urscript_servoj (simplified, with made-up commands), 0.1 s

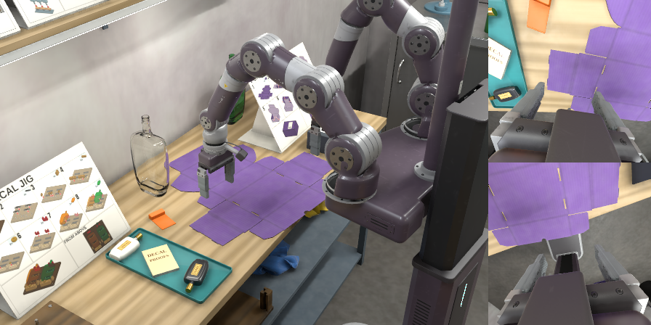R joints -17 15 26 122 0 17 17, 334 -107 973, 0 0 -100, 0 -100 0, 94. L joints 4 40 21 89 0 29 -4, 481 222 921, 0 0 -100, 0 -100 0, 94. Torso joints 774. Base. Camera -522 1204 1882, 57 -63 -53, -74 -67 -1
right: servoj([-0.2896, 0.2656, 0.4573, 2.1272, -0.0011, 0.2921, 0.2907])
right: rq_move(0)
left: servoj([0.0776, 0.6946, 0.3743, 1.5590, 0.0008, 0.5145, -0.0782])
left: rq_move(0)
set_torso([0.774])
set_base([0.000, 0.000, 0.0000])

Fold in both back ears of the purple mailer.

right: servoj([-0.2471, 0.3393, 0.4520, 2.0473, 0.0203, 0.3012, 0.2278])
right: rq_move(19)
left: servoj([0.0594, 0.7839, 0.3480, 1.4640, 0.0247, 0.5477, -0.0804])
left: rq_move(41)
set_base([0.000, 0.000, -0.0004])
